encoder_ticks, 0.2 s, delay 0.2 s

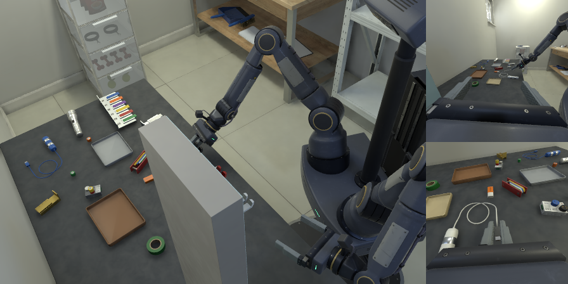R joints 36 35 11 109 120 20 12, 571 -328 803, 79 22 -58, 26 -97 0, 13. L joints 55 2 3 129 67 86 26, 349 249 1006, 59 -81 -7, -80 -57 -15, 110. Torso joints 413. Base. Camera 590 785 1963, -7 -69 -72, -98 20 -9
2456,2441,2170,3288,3411,2275,2179,13,2669,2074,2088,3513,2809,3023,2347,110,413,0,0,2048

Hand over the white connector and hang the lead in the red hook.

2456,2443,2168,3287,3410,2276,2181,10,2661,2077,2078,3514,2809,3023,2344,110,456,0,0,2048
